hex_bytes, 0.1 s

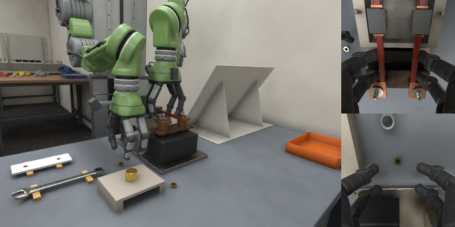R -102 225 500, 0 100 0, -64 0 77, 54, tips 18 -35 147, 18 35 146, -18 34 147, -18 -35 146. L -14 152 588, 0 100 0, 78 0 63, 53, tips 18 34 146, 18 -34 147, -18 -34 146, -18 34 147. Base. Camera 271, 1 25 97, 100 -5 0

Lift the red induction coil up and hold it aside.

80080080080080080092A8008008008008008008008008008008008007FF8027ED800800800B4F800800800800800800800800800800800800800800800
